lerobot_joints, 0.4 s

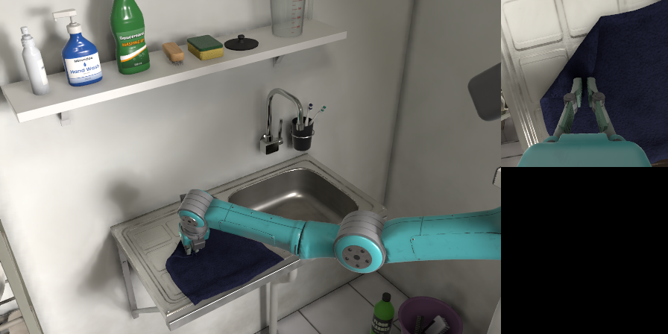R joints -35 62 32 -19 -75 47, 1066 445 853, 43 -7 -90, -17 -99 0, 9. Camera 87 851 1790, 71 -44 -54, -54 -84 -2
{"j1.pos": -34.8, "j2.pos": 61.6, "j3.pos": 31.6, "j4.pos": -18.6, "j5.pos": -74.6, "j6.pos": 46.8, "grip.pos": 10}

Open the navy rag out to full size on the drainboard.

{"j1.pos": -35.2, "j2.pos": 64.3, "j3.pos": 26.0, "j4.pos": -19.0, "j5.pos": -72.1, "j6.pos": 48.1, "grip.pos": 3}
